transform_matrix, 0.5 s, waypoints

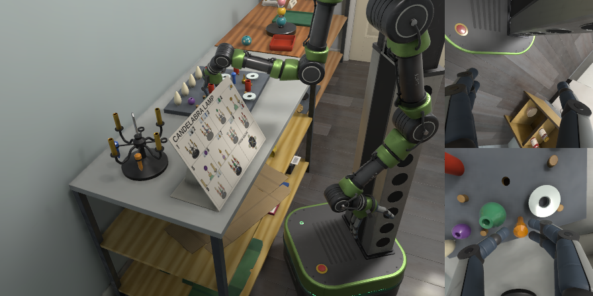R 483 -406 860, 0 0 -100, -71 71 0, 31, tips 0 -24 145, 12 23 147, -12 23 147. L 20 222 611, -39 0 -92, -92 0 39, 126, tips 0 75 145, 12 -74 147, -12 -74 147. Base. Camera 655 1126 1810, -9 -78 -62, -98 18 -7
right matrix: -0.706 -0.708 0.001 0.483 -0.708 0.706 0.002 -0.406 -0.002 0.001 -1.000 0.860; gripper: 0.031; thumb: 0.000 -0.024 0.145; index: 0.012 0.023 0.147; middle: -0.012 0.023 0.147
left matrix: 0.001 -0.920 -0.392 0.020 -1.000 -0.001 -0.001 0.222 0.000 0.392 -0.920 0.611; gripper: 0.126; thumb: 0.000 0.075 0.145; index: 0.012 -0.074 0.147; middle: -0.012 -0.074 0.147
base: 0.000 0.000 0.000

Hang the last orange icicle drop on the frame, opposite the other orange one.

right matrix: -0.706 -0.708 0.002 0.483 -0.708 0.706 0.001 -0.406 -0.002 0.000 -1.000 0.858; gripper: 0.013; thumb: 0.000 -0.015 0.145; index: 0.012 0.014 0.147; middle: -0.012 0.014 0.147
left matrix: 0.001 -0.920 -0.391 0.020 -1.000 -0.001 0.000 0.222 0.000 0.391 -0.920 0.611
